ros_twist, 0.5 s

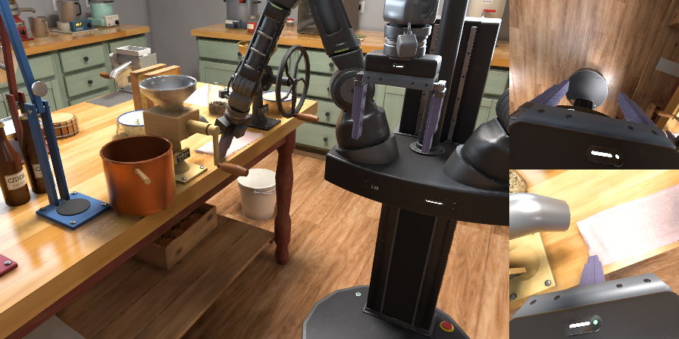R 109 -582 878, -7 -41 -91, -99 16 0, 0. L 391 -16 1145, 0 0 -100, 0 -100 0, 110. Camera 1106 127 1427, -77 -45 -45, -51 86 0

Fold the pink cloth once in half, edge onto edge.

right_twist: {linear: {x: -0.007, y: 0.030, z: -0.004}, angular: {x: 0.00, y: 0.00, z: 0.00}}
right_gripper: {position: 0.000}
left_twist: {linear: {x: -0.001, y: 0.000, z: 0.000}, angular: {x: 0.00, y: 0.00, z: 0.00}}
left_gripper: {position: 0.110}
